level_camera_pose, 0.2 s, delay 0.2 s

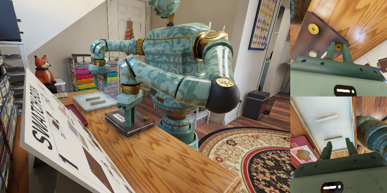R -258 207 840, 0 100 0, 79 0 62, 44. L -51 268 505, -1 100 0, -41 -1 -91, 24. Base. Camera 317, 1 31 95, 100 -2 0
R435552460500600500579500562044 L487567376499600500459499409024 B500500500

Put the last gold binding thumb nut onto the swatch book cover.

L487567376499600500435499424000
